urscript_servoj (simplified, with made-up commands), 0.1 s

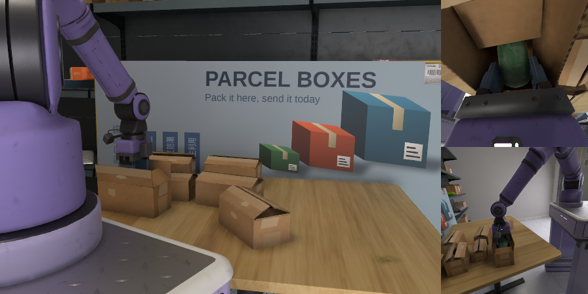R joints -55 63 -30 89 -137 -40 82, 781 323 842, 0 -1 -100, 98 21 0, 52. Camera 29 -481 1135, 81 56 -19, 57 -82 0
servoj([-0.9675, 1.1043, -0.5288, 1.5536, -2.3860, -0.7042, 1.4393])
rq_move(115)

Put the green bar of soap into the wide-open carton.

servoj([-0.9474, 1.1357, -0.4953, 1.5419, -2.3760, -0.6676, 1.4315])
rq_move(142)
